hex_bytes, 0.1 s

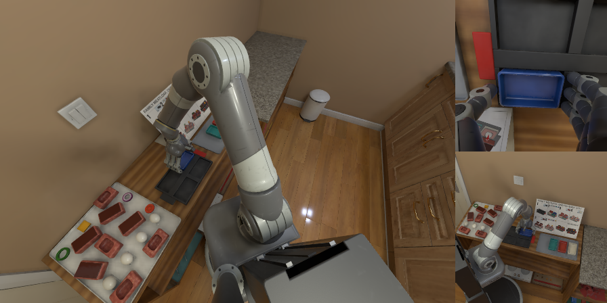R -247 749 444, 0 100 0, -44 0 -90, 119, tips 0 -72 176, 30 70 178, 0 70 178, -30 70 178. Base. Camera 789, 0 84 55, 100 0 0

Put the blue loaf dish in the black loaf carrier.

7FF8017A680080080036D800800800800800800800800800800800800800800800
